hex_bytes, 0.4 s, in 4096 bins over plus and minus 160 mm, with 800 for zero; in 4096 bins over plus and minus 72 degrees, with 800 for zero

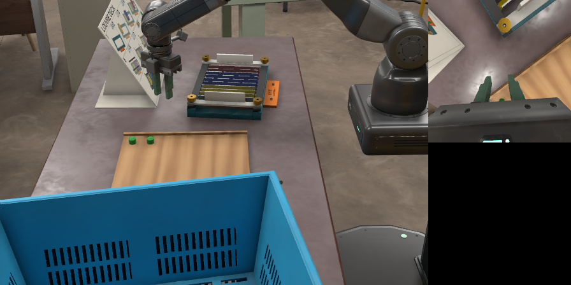R -163 841 1636, 0 100 0, 80 0 -60, 32. Base. Camera 951, -1 53 85, 100 2 0

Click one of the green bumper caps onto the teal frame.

44C93889D8097FC6C2B54800800800
